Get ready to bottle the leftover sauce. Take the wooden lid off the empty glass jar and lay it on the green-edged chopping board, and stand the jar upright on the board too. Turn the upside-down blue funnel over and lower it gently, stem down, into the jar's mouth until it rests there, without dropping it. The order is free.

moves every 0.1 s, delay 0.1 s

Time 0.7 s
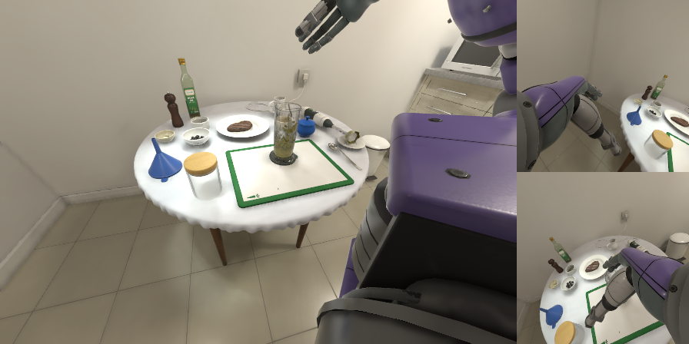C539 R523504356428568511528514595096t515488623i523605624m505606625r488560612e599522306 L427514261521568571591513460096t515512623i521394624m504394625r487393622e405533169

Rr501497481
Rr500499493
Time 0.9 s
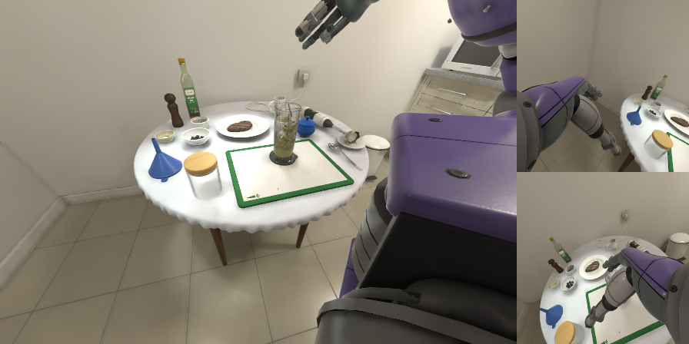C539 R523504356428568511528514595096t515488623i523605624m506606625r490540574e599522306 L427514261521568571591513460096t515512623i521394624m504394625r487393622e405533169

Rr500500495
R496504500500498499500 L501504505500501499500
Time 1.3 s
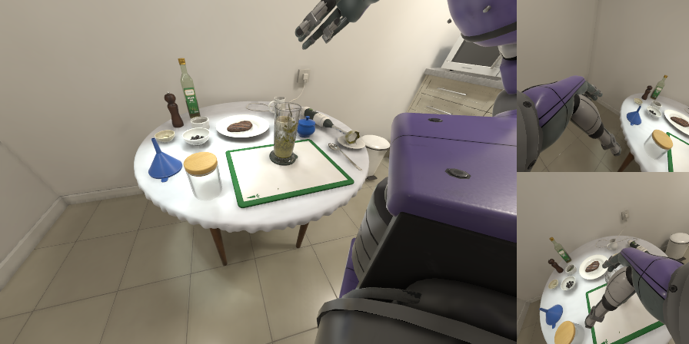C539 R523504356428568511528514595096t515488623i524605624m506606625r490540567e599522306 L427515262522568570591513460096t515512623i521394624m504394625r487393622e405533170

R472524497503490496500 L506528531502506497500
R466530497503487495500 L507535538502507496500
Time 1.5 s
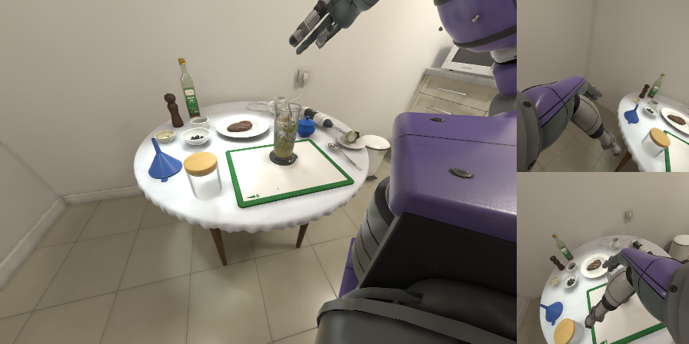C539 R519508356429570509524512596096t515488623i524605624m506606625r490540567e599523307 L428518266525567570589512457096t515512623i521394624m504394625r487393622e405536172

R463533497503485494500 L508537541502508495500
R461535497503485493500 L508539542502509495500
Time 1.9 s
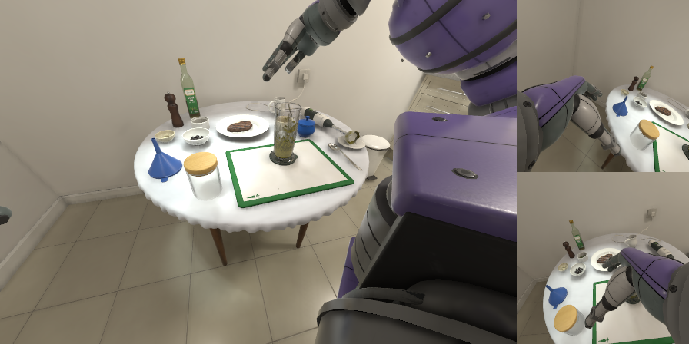C539 R505521354434576498505507600096t515488623i524605624m506606625r490540566e596524311 L431533282537563568585507447096t515512623i521394624m504394625r487393622e405549182

R462535496503486494500 L508538542503508496500
R462535496504486494500 L508538542502508496500
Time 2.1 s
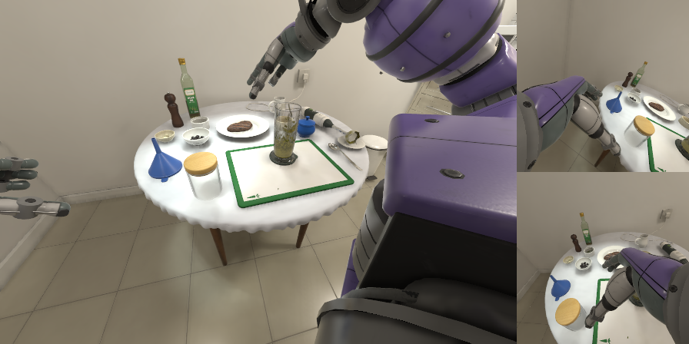C539 R497528353439579493495505600096t515488623i524605624m506606625r490540566e593524315 L433541291543561567581506442096t515512623i521394624m504394625r487393622e407555186

R461534496504486494500 L508538541502509495500
R461534496503485494500 L507538542503509495500
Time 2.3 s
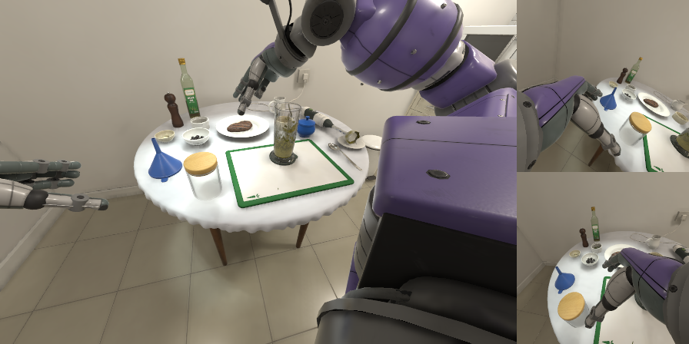C539 R489536353443582489485503599096t515488623i524605624m506606625r490540566e589525319 L435549299549559565578504437096t515512623i521394624m504394625r487393622e409560191

R461534496503485494500 L507538542503508496500
R464532496503487495500 L508539542502508496500
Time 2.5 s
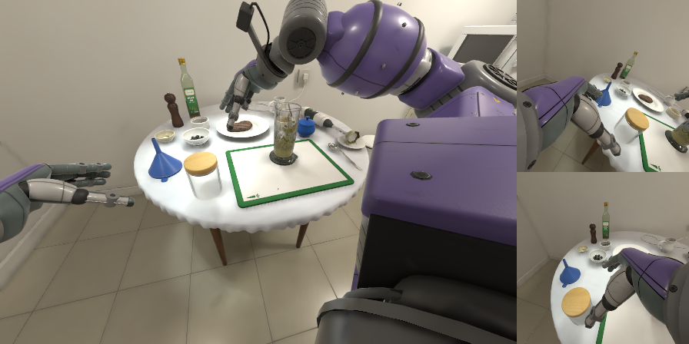C539 R481543352448584485474501597096t515488623i524605624m506606625r490540566e584525324 L437556308555556562573503432096t515512623i521394624m504394625r487393622e411565196

R468528497503489496500 L508539543502508495500e514512528
R477521497502491497500 L507536540503507496500
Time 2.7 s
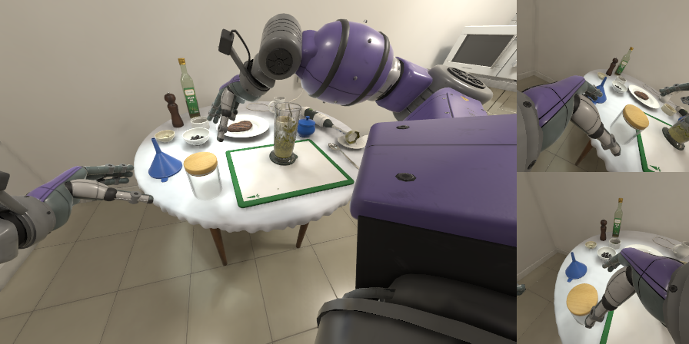C539 R474550351454587482465501594096t515488623i524605624m506606625r490540566e578527329 L439564316560553559569502428096t515512623i521394624m504394625r487393622e415569201

R484514498502494498500 L505531536503506497500
R492508499501497499500 L504524527502505497500
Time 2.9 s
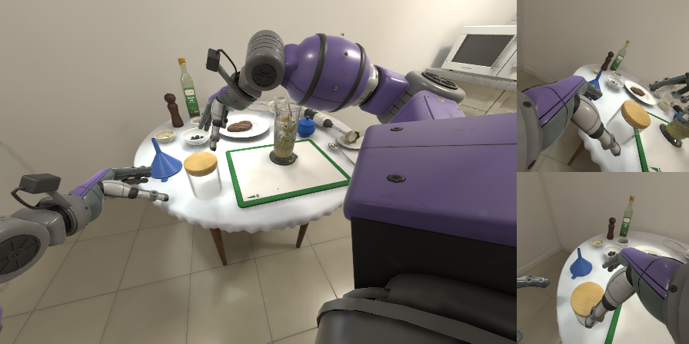C539 R468555350457588480458500591096t515488623i524605624m506606625r490540566e574529332 L441572325566550556565501424096t515512623i521394624m504394625r487393622e417571207

L503517519501504498500
L501509511
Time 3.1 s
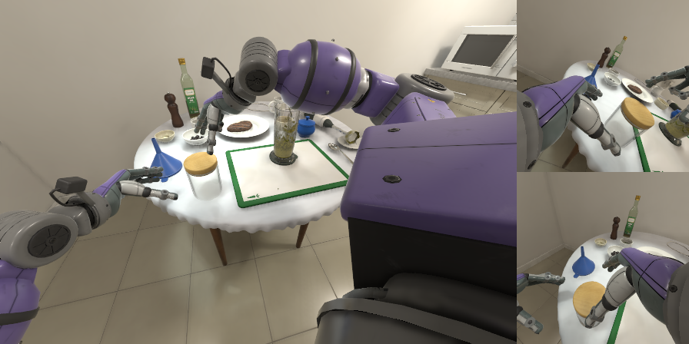C539 R466557350459589480456500590096t515488623i524605624m506606625r490540566e572530333 L443577331569548554562500421096t515512623i521394624m504394625r487393622e420572212

R500499500 L500503504
hold
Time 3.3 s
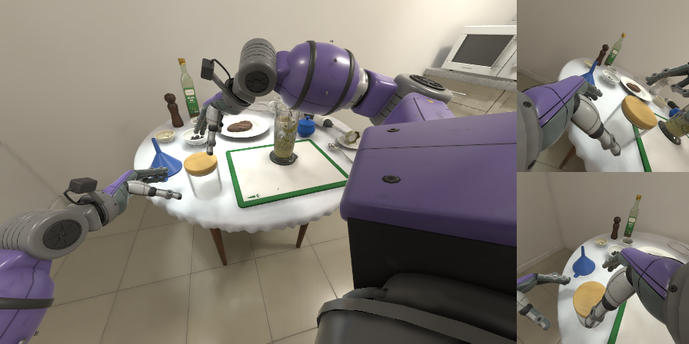C539 R466557350459589480456500590096t515488623i524605624m506606625r490540566e572530333 L443579333570547553560500420096t515512623i521394624m504394625r487393622e421572214

L499500500500500499500
hold
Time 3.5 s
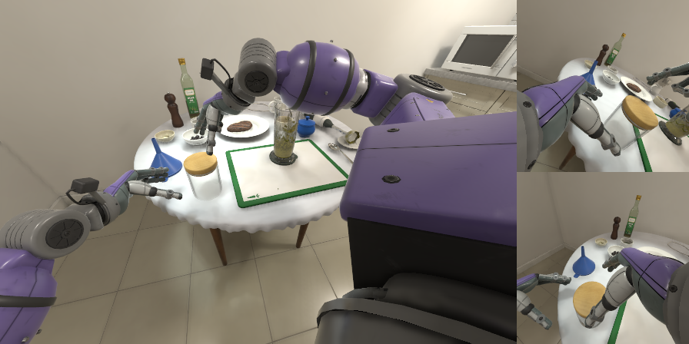C539 R466557350459589480456500590096t515488623i524605624m506606625r490540566e571530333 L443579333570547553560500420096t515512623i521394624m504394625r487393622e421572214

hold
R500501500 L501500501
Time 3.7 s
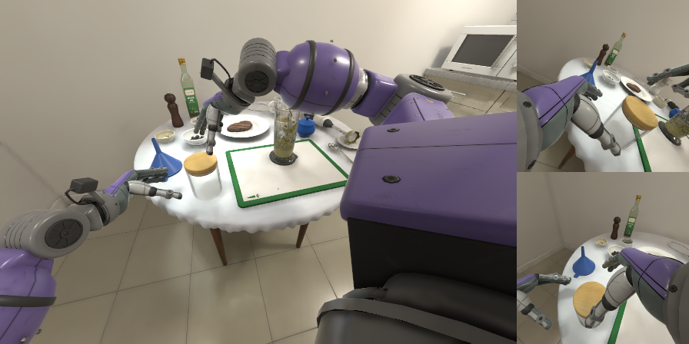C539 R466557350459589480456500590096t515488623i524605624m506606625r490540566e571530333 L443579333571547553560500420096t515512623i521394624m504394625r487393622e421572214

R498507499 L506504504
R496513498 L513509509
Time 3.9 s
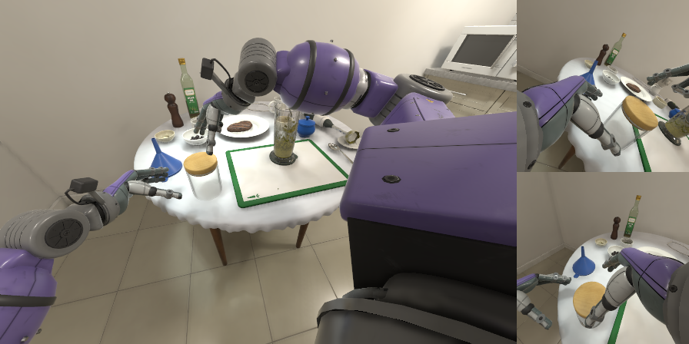C539 R466557350459589480456500590096t515488623i524605624m506606625r490540566e572530333 L443579334571547553560500420096t515512623i521394624m504394625r487393622e421572214

R494518497 L518512514
R494518497 L520512516
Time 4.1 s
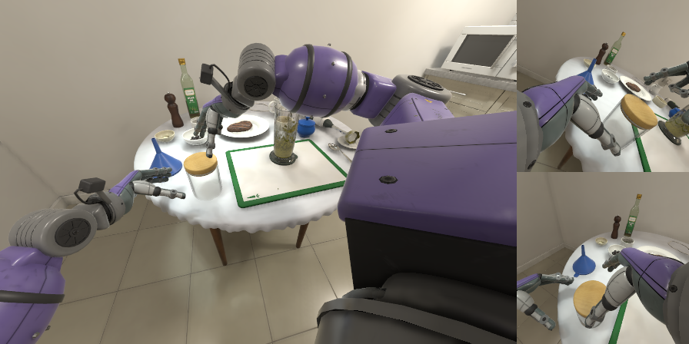C539 R466559350459589480456500590096t515488623i524605624m506606625r490540566e571531334 L445581335571547553560500420096t515512623i521394624m504394625r487393622e423573216

R494518496 L520509515
R495518497 L520507515
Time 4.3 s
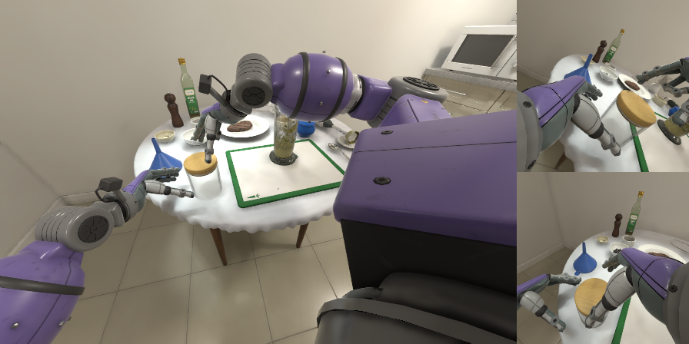C539 R464563349459589480456500590096t515488623i524605624m506606625r490540566e570531334 L449583338571547553560500420096t515512623i521394624m504394625r487393622e425574219

R496516498 L519505514e511501514
R497514498 L518505514e510500513
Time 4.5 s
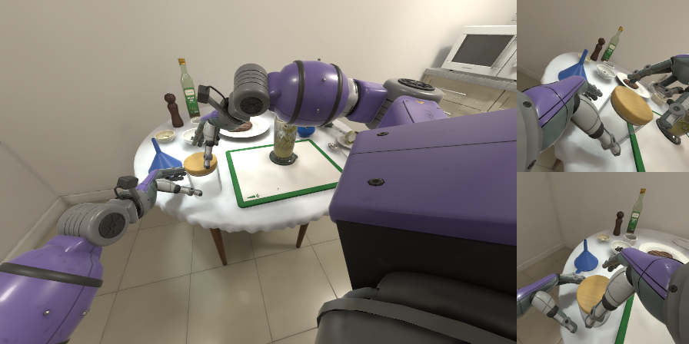C539 R463567348459589480456500590096t515488623i524605624m506606625r490540566e570532334 L453585341571547553560500420096t515512623i521394624m504394625r487393622e428575222

R497512498 L515504512e508498512
R498510499 L511503509e505498508
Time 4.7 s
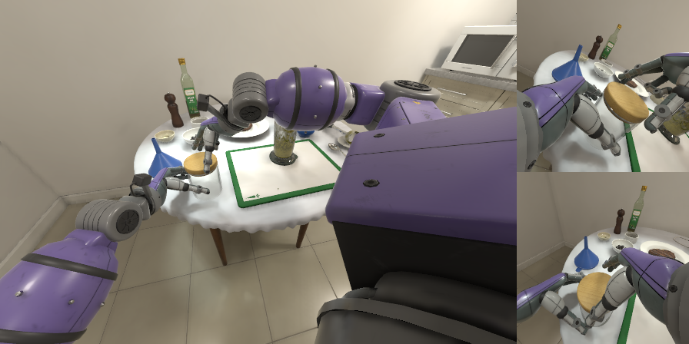C539 R462570348459589480456500590096t515488623i524605624m506606625r490540566e569532335 L457586344571547553560500420096t515512623i521394624m504394625r487393622e430575225

L506501504e502498504
hold
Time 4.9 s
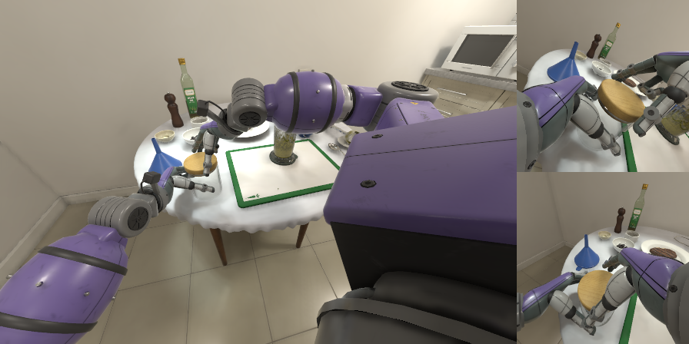C539 R462572348459589480456500590096t515488623i524605624m506606625r490540566e569533335 L460587346571547553560500420096t515512623i521394624m504394625r487393622e431575227

R500500500 L500500500
Rt500503501i500494501m500497500 Lt500498501m500503500r500503500
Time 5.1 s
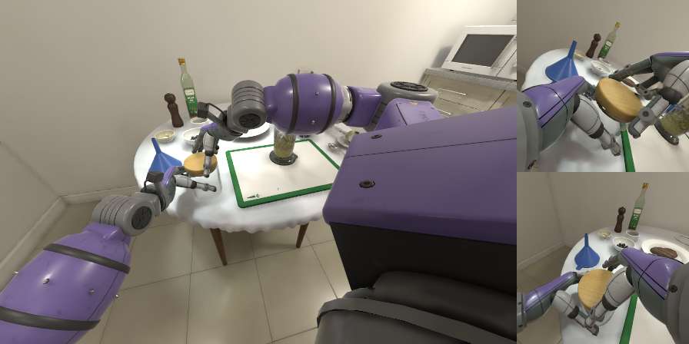C539 R462572347459589480456500590096t515488623i524605624m506606625r490540566e569533335 L460587346571547553560500420096t515512623i521394624m504394625r487393622e432575227

Rt500508501i500489501m500492500 Lt500492501m500508500r500508500
Rt500512501i500486500m500488500 Lt500489501m500512500r500512500
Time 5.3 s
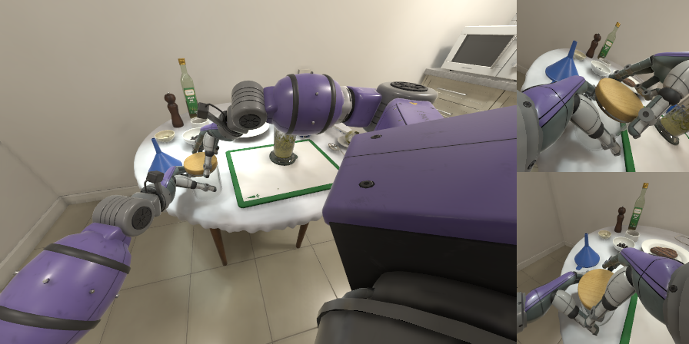C539 R462572348459589480456500590096t515488623i524603625m506606625r490540566e569533335 L460587347571547553560500420096t515512623i521394624m504394625r487394622e432575227

Rt500512500i500495500m500488500 Lt500488500m500512500r500512500
Rt500504501m500499500 Lt500497501i500503501m500499500r500501500
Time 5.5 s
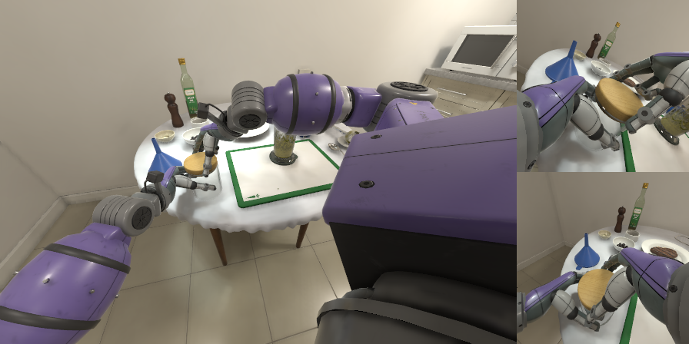C539 R462572348459589480456500590087t515495624i524596625m506598625r490540566e569533335 L460587347571547553560500420091t515504624i521394624m504402625r488402622e432575227

Rt500515503i499491502m500496501r500500497 Lt500487502i500509502m500501500
Rt500526502i499485502m500490500 Lt500475502i500514504m500505501
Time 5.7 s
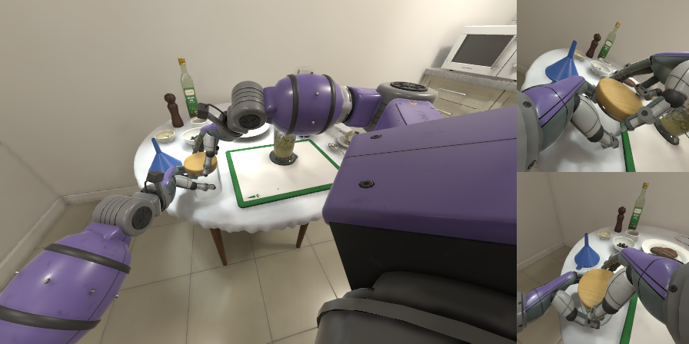C539 R462572347459589480456500590086t515496624i524597625m506596625r490540566e569533335 L460587347571547553560500420089t515503624i521395624m504403625r487405622e432575227

Rt501530502i499483502m500488500r500500497 Lt501470500i500514503m500509500r500503500
Rt501529500i499481501m500486499r500500497 Lm500510500r500504500
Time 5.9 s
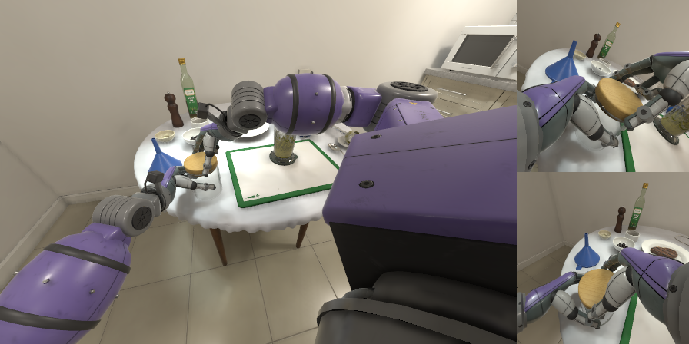C539 R462572348459589480456500590084t515498625i524597625m506597626r490540564e569533335 L460587347571547553560500420086t515501625i521399625m504402625r487403622e432575227

Rt502529500r500500497 Lt501470499i499518503m500510499r500504500
Rr500500497
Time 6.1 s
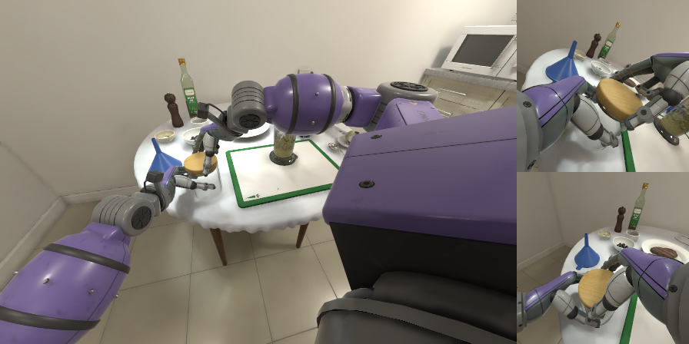C539 R462572347459589480456500590083t515498625i524596625m506596626r490540563e569533335 L460587347571547553560500420086t515502625i521397625m504403626r487405622e432575227

Ri498482501r500501497 Li500516503m500508500r500501500
Lr500499500
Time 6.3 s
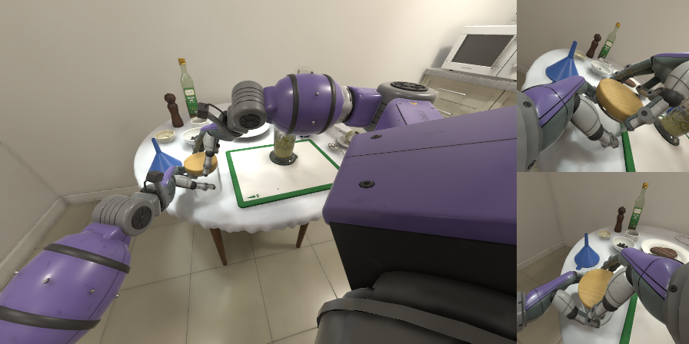C539 R462572347459589480456500590083t515498625i524596625m506596625r490540560e569533335 L460587347570547553561500420086t515503625i521399626m504404625r487406621e432575227

R500499500r500501497
R500495500 Lr500501500
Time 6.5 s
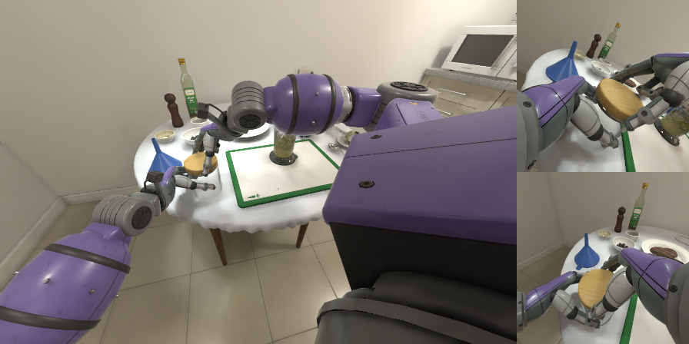C539 R462572347459589480456500590083t515498625i524596625m506596625r490541559e569533335 L460587347570547554561500420086t515503625i521399626m504404626r487406621e432575227

R500488500
R500481500r500501499
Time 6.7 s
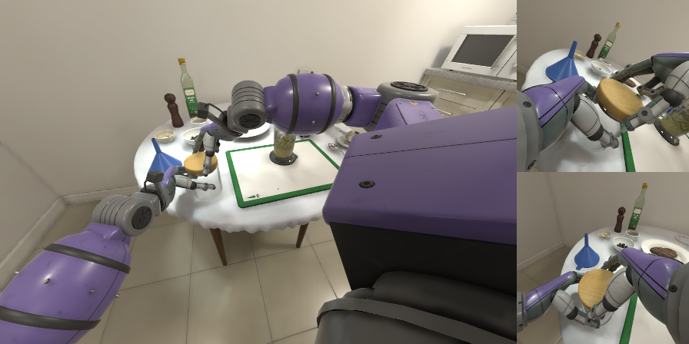C539 R462572347459589480456500590083t515498625i524596625m506596625r490541557e569533335 L460587347571547553561500420086t515503625i521399626m504404626r487405621e432575227

R502477502500501499500
R510482514500505500500
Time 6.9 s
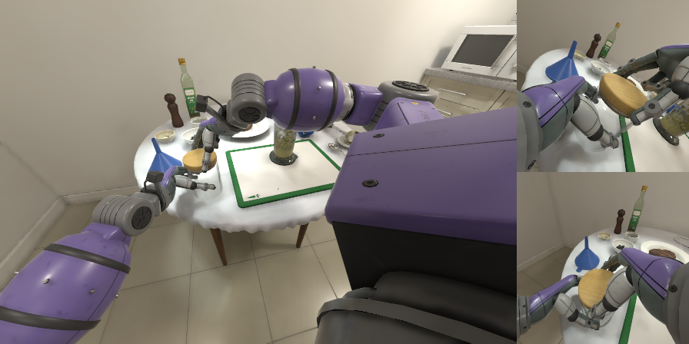C539 R462568348459589480456500590083t515498625i524596625m506596625r490541556e569533335 L460587347571547553560500420086t515503625i521399626m504405626r487406621e432575227

R520493527500511500500
R528506537500515500500
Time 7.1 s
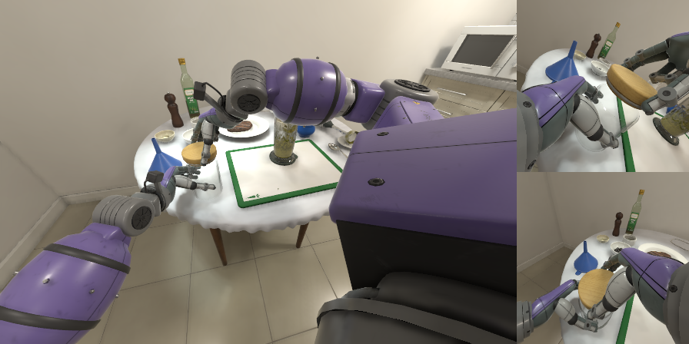C539 R463564350458589481459500591083t515498625i524596625m506596625r490542556e569532335 L460587347571547553560500420086t515503625i521399626m504405626r487406621e432575227

R530514539500516500500
R531518542500517500500e515496491
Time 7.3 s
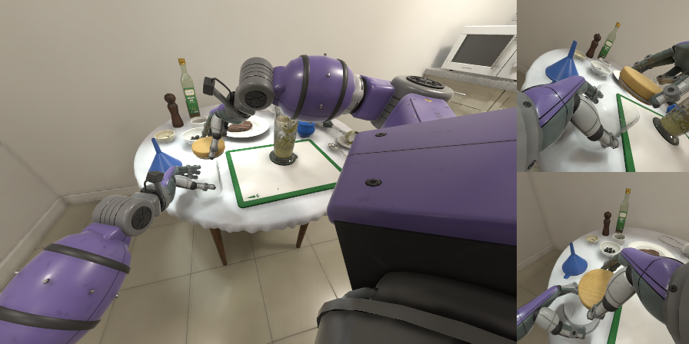C539 R469564357457589485468500595083t515498625i524596625m506596625r490542556e573530333 L460587347571547553560500420086t515503624i521399626m504405626r487406621e432575227

R531518542500518500500
R530519540500517500500
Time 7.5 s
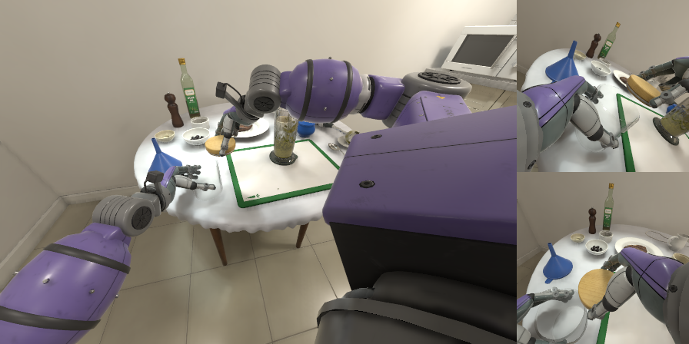C539 R475568366455589490480500598083t515498625i524596625m506596625r490542556e576529330 L460587347571547553560500420086t515503624i521399626m504405626r487406621e432575227

R529522538500516499500 Li499514503m500507500r500499500
R522527529501512499500
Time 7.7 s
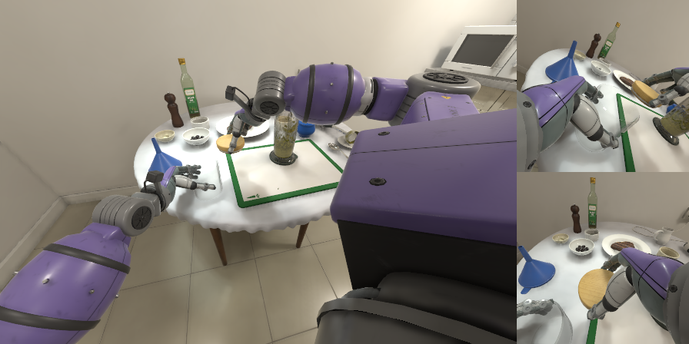C539 R481572374454589496492500600083t515498625i524596625m506596625r490542556e578528329 L460587347571547553560500420086t515503624i521399626m504405626r487406621e432575227

R513531518501508500500
R506534508 Lr500502500
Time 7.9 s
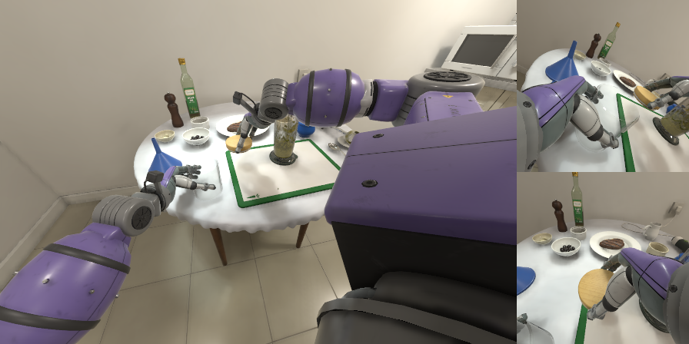C539 R486577381454589500501500600083t515498625i524596625m506596625r490542556e579528329 L460587347571547553560500420085t515503624i521400626m504405626r487405621e432575227

R502533503 L500500500
R500527500
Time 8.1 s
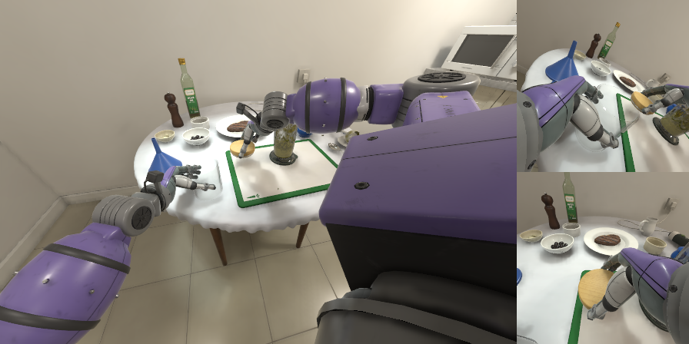C539 R488584383454589502504500600083t515498625i524596625m506596625r490542556e578528329 L460587347571547553560500420085t515503625i521400626m504404626r487406621e432575227

R500520499 Li500512503r500499500
R500513500
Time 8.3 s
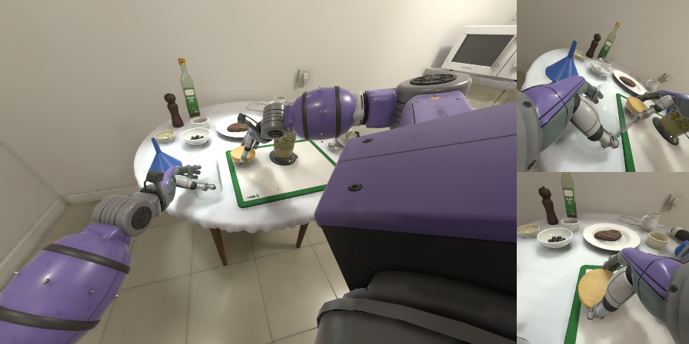C539 R488590383454589502504500600083t515498625i524596625m506596625r490542556e577529330 L460587346571547553560500420085t515503625i521400626m504404626r487406621e432575227

R500510500
Lt502468499r500502500
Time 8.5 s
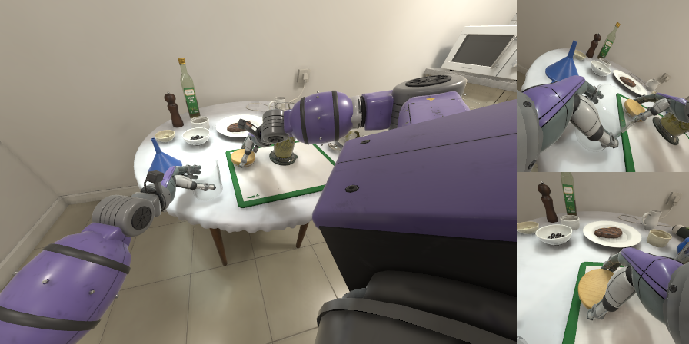C539 R488593383454589502504500600083t515498625i524596625m506596625r490542556e576530330 L460587346571547553560500420085t515502625i521400626m504404626r487405621e432575227

R500502500
hold
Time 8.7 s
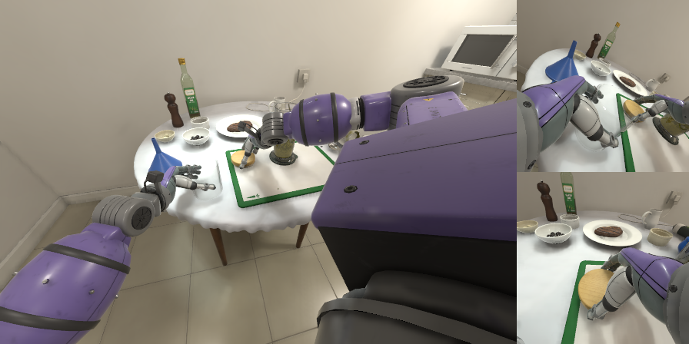C539 R488594383454589502504500600083t515498625i524596625m506596625r490542556e576530331 L460587346571547553560500420085t515502625i521399626m504404626r487405621e432575227

Li500513503m500509500r500500501
R500500500
Lr500502500
Lr500504500
hold
Rt501525501i498485501m500489500r500501500 Lr500502500
Rt500510501i499494501m500496500
Rt500499500i500501500m500501500r500499500
Rt500499500m500501500r500499500
Rt500499500i500501500m500502500
Rt500499500i500502500m500502500
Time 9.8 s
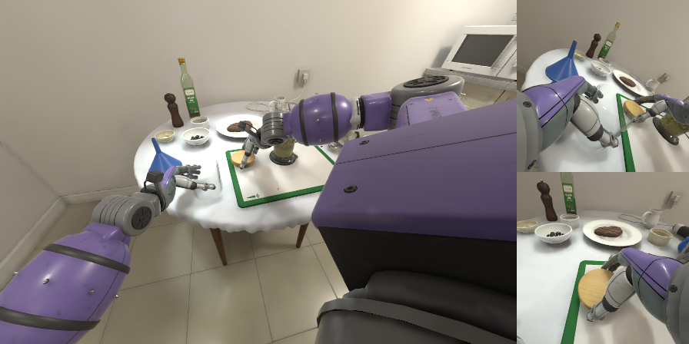C539 R488594383454589502504500600088t515495624i524598625m506598625r490542556e576530331 L460587346571547553560500420085t515502625i521399626m504404626r487406622e432575227

Rt500497500i500505500m500505500
Rt500493499i500503500m500508500r500499505
Ri500505499r500498506
